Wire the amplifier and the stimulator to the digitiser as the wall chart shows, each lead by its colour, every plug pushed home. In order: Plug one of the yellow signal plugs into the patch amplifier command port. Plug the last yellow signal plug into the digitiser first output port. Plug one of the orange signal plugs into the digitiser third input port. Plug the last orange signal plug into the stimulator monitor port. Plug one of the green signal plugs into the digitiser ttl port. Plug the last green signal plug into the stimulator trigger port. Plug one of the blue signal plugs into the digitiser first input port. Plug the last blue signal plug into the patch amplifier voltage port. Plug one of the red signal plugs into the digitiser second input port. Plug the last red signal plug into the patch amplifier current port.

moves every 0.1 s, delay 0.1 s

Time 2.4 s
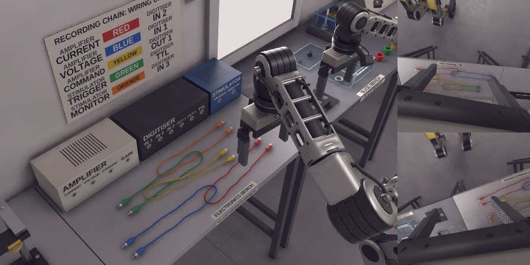C544 R598684490500600500421500439110e658660515 L539665411500600500421500439110e569640352

hold
B500500504
B500500515
B500500530
L500500499 B500500544
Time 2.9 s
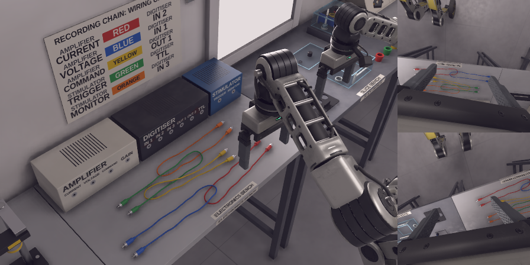C544 R595684487500600500424500435110e653660515 L539665405500600500424500435110e572640348

R499500499 L500500498 B500500556
B500500564
B500500570
R500500499 B500500573
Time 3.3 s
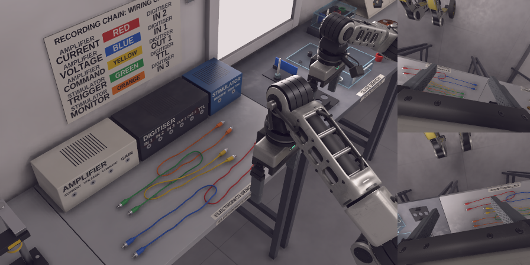C544 R583684472500600500437500422110e635660511 L544665382500600500437500422110e586640331

B500500572
B500500568
B500500561
B500500550
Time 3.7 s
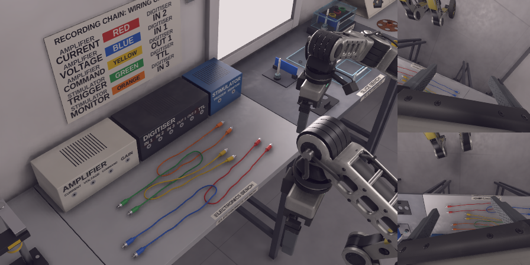C544 R573684454500600500454500411110e617660502 L553666357500600500454500411110e605640317

B500500537
R500500501 B500500523
L500500501 B501500510
R500500502 L499500502 B509500504
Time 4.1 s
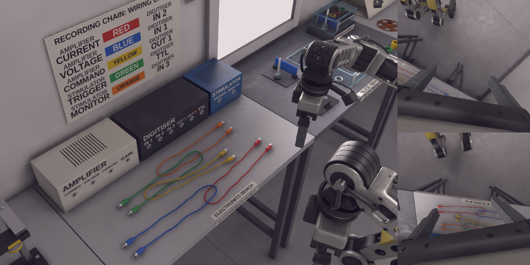C544 R570684446500600500461500408110e610660498 L558665349500600500461500408110e613640312

B523500505
B539500510
B551501514
B557501516
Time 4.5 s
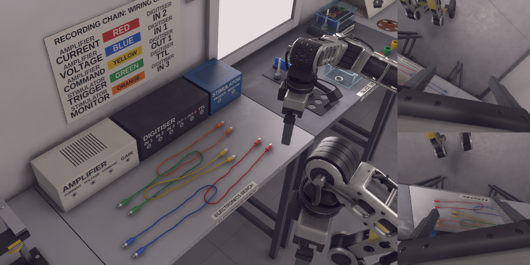C544 R556684450500600500464500407110e594660502 L546665352500600500464500407110e602640317

B558501516
B554501515
B545501513
B533500510
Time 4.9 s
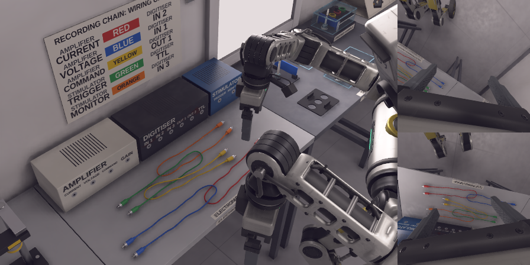C544 R533684453500600500468500405110e569660507 L527666355500600500468500405110e585640322

L502499499 B518500505
B505500499
B498500489
B498500477
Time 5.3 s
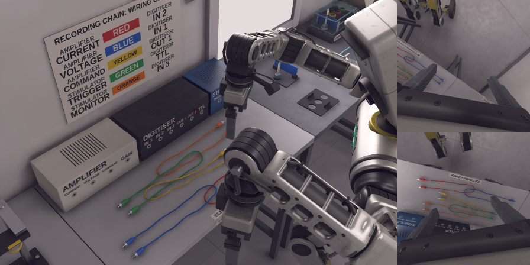C544 R529684455500600500468500405110e565660509 L523665356500600500468500405110e580640324

R500500501 B500500465
B501500454
R500500501 L499500501 B501500445
B500500437
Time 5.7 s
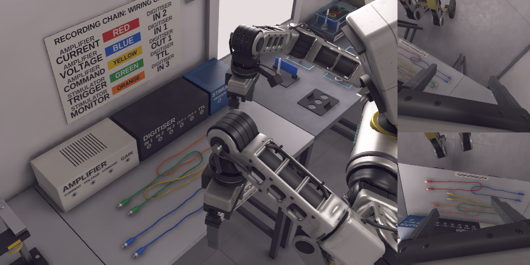C544 R533684467500600500456500410110e576660516 L514665371500600500456500410110e567640331

L500500501 B500500430
L500500501 B500500425
B500500422
B500500422
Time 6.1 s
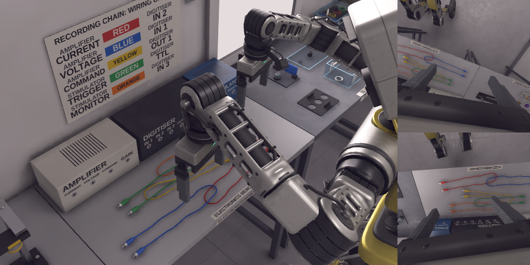C544 R543684487500600500437500422110e596660526 L504665397500600500437500422110e546639347

R501500500 B500500423
B500500426
B500500431
B500500437
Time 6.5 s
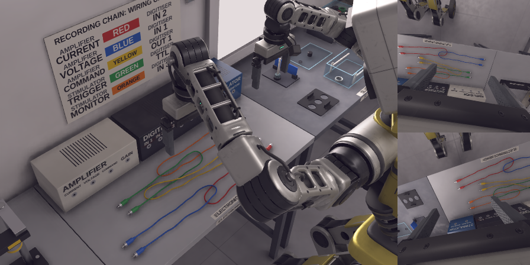C544 R558684505500600500421500438110e618660530 L499665425500600500422500438110e530639367

B500500445
L500500499 B500500455
B500500466
R499500499 B500500478
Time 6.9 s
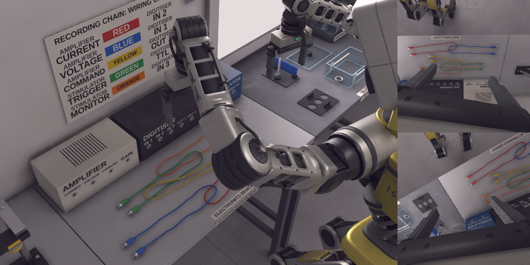C544 R569684514500600500414500450110e632660531 L500665443500600500414500450110e522639381

L500500499 B500500490
hold
L500500499
hold
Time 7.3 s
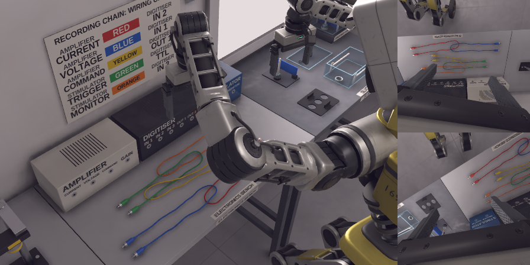C544 R570684514500600500413500451110e633660530 L500665445500600500413500451110e521640382

hold
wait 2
L498501500500500501500
L496502499501500503500
L494503498501500505500
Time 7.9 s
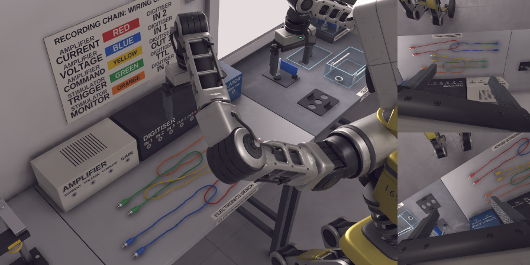C544 R570684514500600500413500451110e633660530 L499666445498600501413499451110e521640382

L492504497501500507500
L490505498502500508500
L488506498503501510500e502507490
L487506498503501512500e503507489
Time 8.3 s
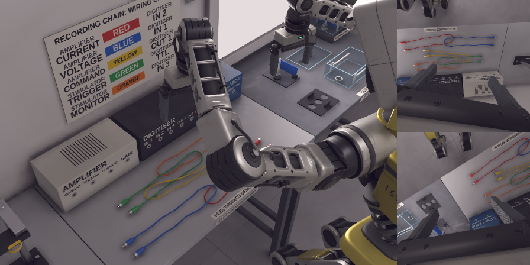C544 R570684514500600500413500451110e633660530 L495668444486599504413490451110e521643379

L486505499504502513500e501510488
L484504500505503515500e500513488
L483503502505503517500e500514488
L482501505506504519500e499516488
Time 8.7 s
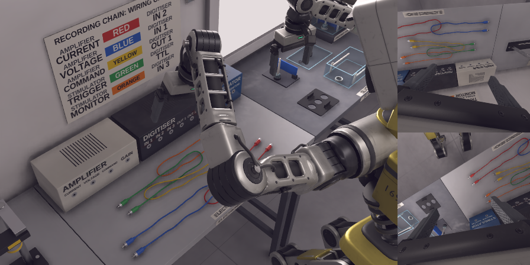C544 R570684514500600500413500451110e633660530 L488670444465593511416474453110e521648373

L481497510508506521500e498518489
L482493514509508524500e497520489
L485488518510509526500e497521490
L491482523511511527500e496521493
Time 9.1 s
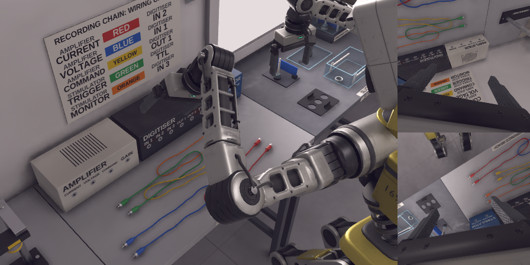C544 R570684514500600500413500451110e633660530 L481667450438573527424451457110e520656369

L498475527511514529500e495522495
L506468530512516531500e494523497
L512460534514518532500e492523500
L511452537517519530500
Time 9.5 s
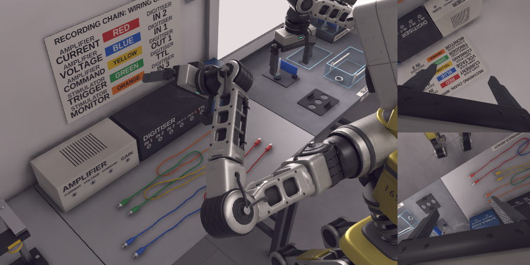C544 R570684514500600500413500451110e633660530 L483654463423533554442428461110e517666368

L505449536517519527500
L503449532516518525500
L506452528514518526500
L511462529508517530500
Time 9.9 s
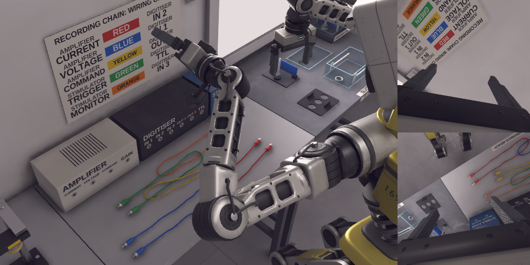C544 R570684514500600500413500451110e633660530 L485632477437489577461418457110e513672371

L517481534500516536500
L524502541493514542500
L531519544489513545500
L538532543488513546500
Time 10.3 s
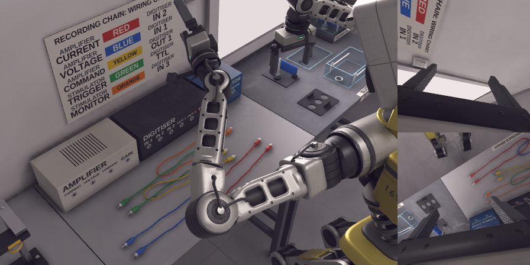C544 R570684514500600500413500451110e633660530 L496631493469467589506406468110e509676377

L544542539489515547500
L550550534489517546500
L553555527491519544500
L555550518493521540500
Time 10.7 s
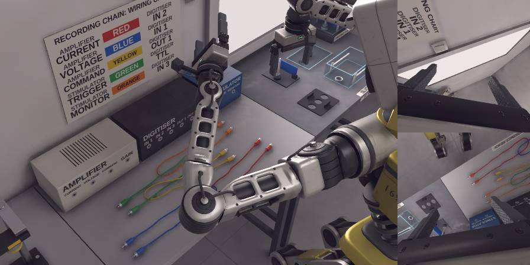C544 R570684514500600500413500451110e633660530 L517651508513475596560425472110e504683385

L551545509493523535500
L545543501491523531500e494502514
L537547497489521529500e495499514
L530549494488520529500e495498514
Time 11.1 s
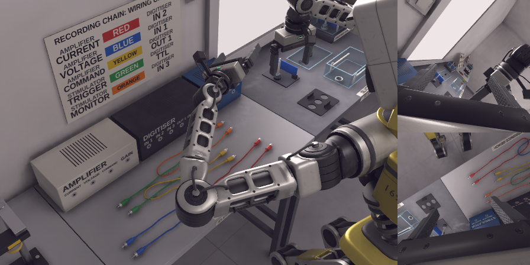C544 R570684514500600500413500451110e633660531 L537671510550502587578455456110e502685392

L521552492487518528500e495499515
L512553490486517527500e495497515
L504552488485515526500e496497515
L497548486485513526500e496495514
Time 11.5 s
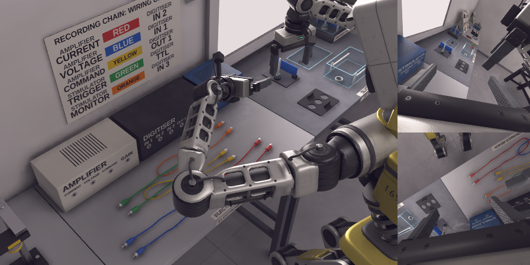C544 R570684514500600500413500451110e633660530 L543693506561541568579477443110e500684398

L491544485485511524500e496494512
L486539484486509523500e498495511
L483534485486507521500e497495510
Re500499500 L481528485487506519500e498494509
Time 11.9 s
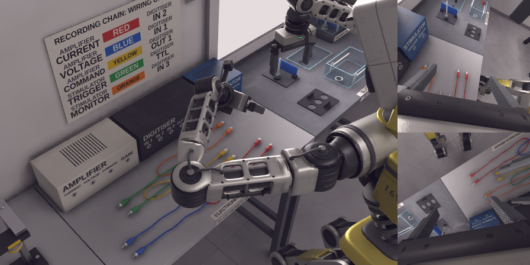C544 R570684514500600500413500451110e633660531 L537710499549573548576491435110e499682402

L480523486488505517500e499495508
L480519487489504516500e499496506
L481514489490503513500e499495506
L484511491492502511500e499496504
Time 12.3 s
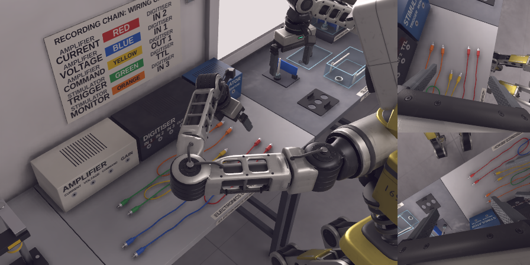C544 R570684514500600500413500451110e633660530 L528719493533589532573497431110e499680405

L487508493494501509500e500496504
L491506494495501506500
L494502496497500504500
L497500498499500502500
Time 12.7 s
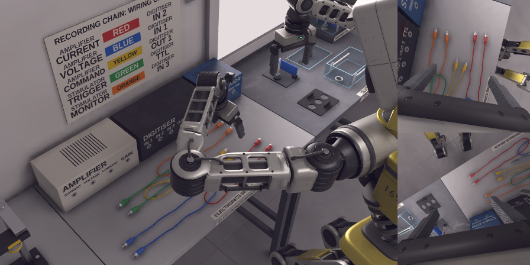C544 R570684514500600500413500451110e633660530 L524721491524594525572500431110e499679407

hold
hold
R503500501 L500502501500500500460
R519500504e521493509 L499509502500500500460
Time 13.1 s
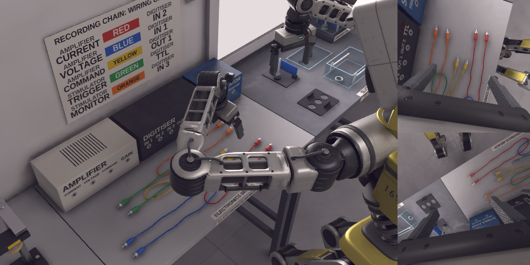C544 R571684514500600500413500451110e634660531 L524722491524594525572500431098e499679407

R538500508e543484515 L497517503500500500460
R554500511e562479516 L496524505500499500460
R563500512e572476510 L494529506500499500469
R567500513e577476502 L494526505
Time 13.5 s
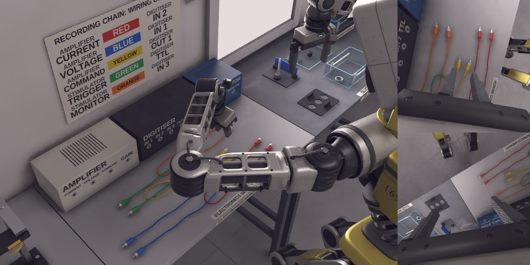C544 R591684519499600500413500451110e658652536 L522731493524594525572500431027e498681408

R566499512e572489498 L496519503
R558499511e560501497 L498510502
R547500509e549501493
R528500505e529498493
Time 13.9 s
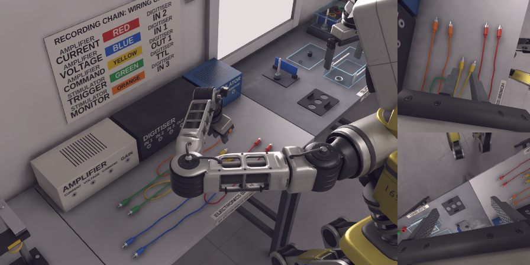C544 R614684523499600500413499451110e679650536 L521736494524594525572500431027e498682409

hold
hold
R499500501
hold
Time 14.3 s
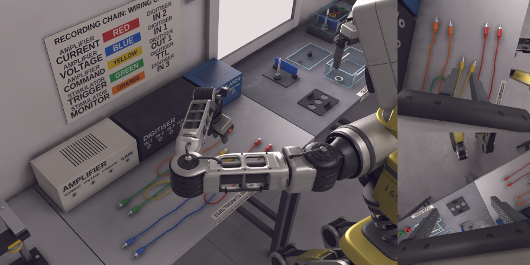C544 R618684524500600500413500451110e687649534 L521736494524594525573500431027e498682409

hold
R500500500 L501507501
L502514503
L503522505
L503527506
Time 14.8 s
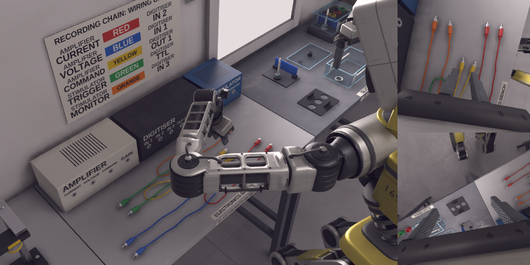C544 R618684524500600500413500451110e687649534 L521740495524594525573500431027e498684410

L503529506
L503527505
L503522504
L502516503
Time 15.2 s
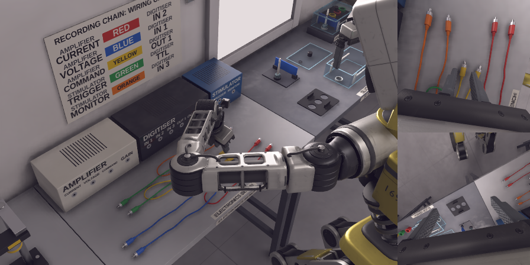C544 R618684524500600500413500451110e687649534 L523752497524594525572500431027e498688414

L501508501
hold
L500500500
hold
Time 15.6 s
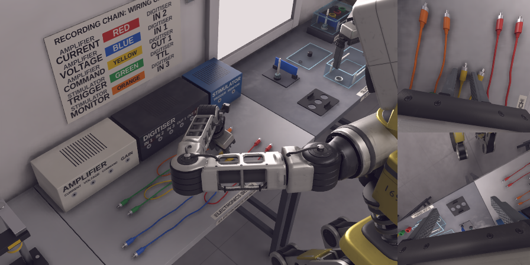C544 R618684524500600500413500451110e687649534 L523755497524594525573500431027e498688414

hold
L500502500
L500503500
L500504500
L500504500
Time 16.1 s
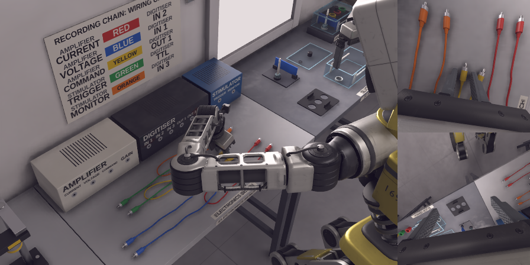C544 R618684524500600500413500451110e687649534 L523756497524594525573500431027e498689414

L500504500
L500504500
L500505500
L500500500
hold
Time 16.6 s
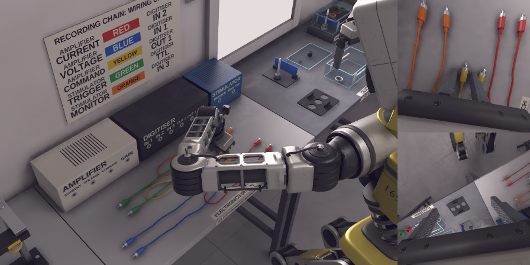C544 R618684523500600500413500451110e687649534 L523757497524594525572500431027e498689415

hold
hold
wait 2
L500500500500500500473
hold
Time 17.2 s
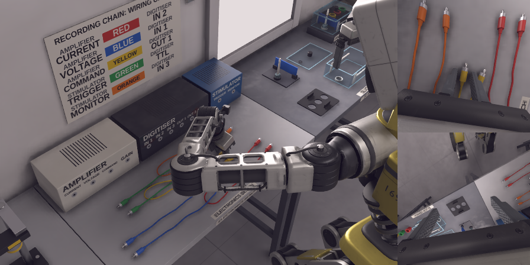C544 R618684524500600500413500451110e687649534 L523757497524594525573500431027e498689415

hold
hold
hold
hold
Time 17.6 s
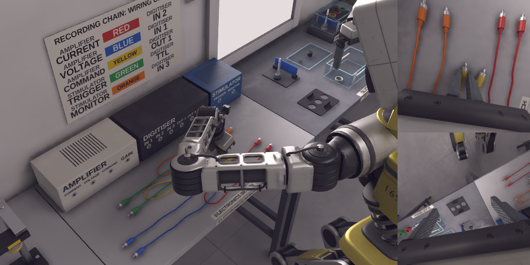C544 R618684524500600500413500451110e687649534 L523757497524594525573500431012e498689415

hold
hold
hold
hold
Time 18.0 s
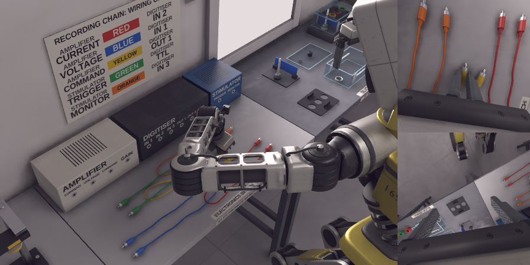C544 R618684524500600500413500451110e687649534 L523757497524594525573500431012e498689415

hold
L496490497500495500500
L490480494500490500500
L480474489500484500500
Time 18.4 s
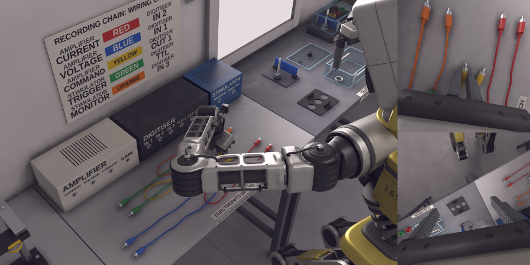C544 R618684524500600500413500451110e687649534 L521753496522594527577500437012e498688412

L471474484500479500500
L462477478500475500500
L456482474500473500500
L452487471500472500500
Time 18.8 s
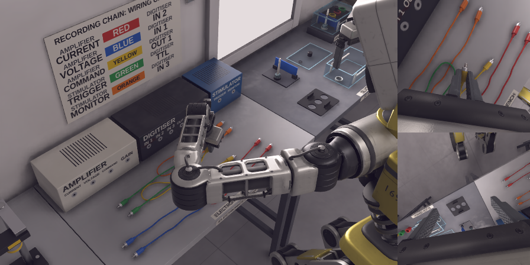C544 R618684524500600500413500451110e687649534 L506743487511594533595500467012e500684398

L449492470500472500500
L447496468500472500500
L446498467499472500500
L445498468499472500500
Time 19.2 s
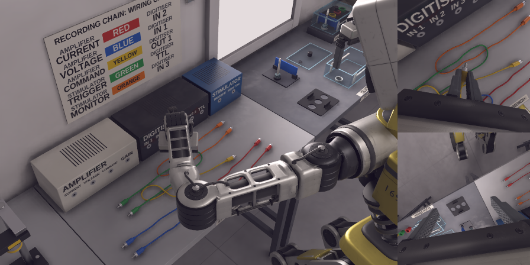C544 R618684524500600500413500451110e687649534 L483741474497594534600500509012e504683386

L446500468500472501500
L448503470500472501500
L450505474500473500500
L455509480500475500500
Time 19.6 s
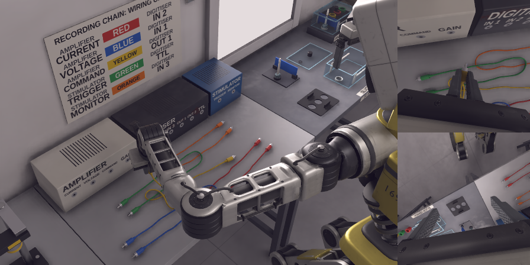C544 R618684524500600500413500451110e687649534 L461741461484594530588499548012e505683382

L462511485499478501500
L472510490499483501500
L481508494500488501500
L491505497500494500500
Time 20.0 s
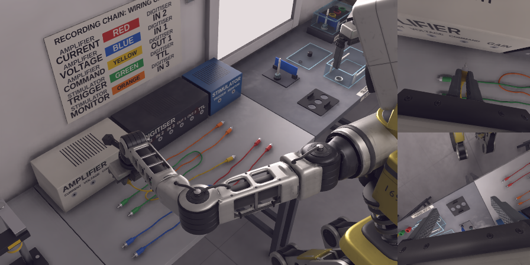C544 R618684524500600500413500451110e687649534 L448746456476594524572500570012e504684386

L497502499500498500500
hold
hold
hold
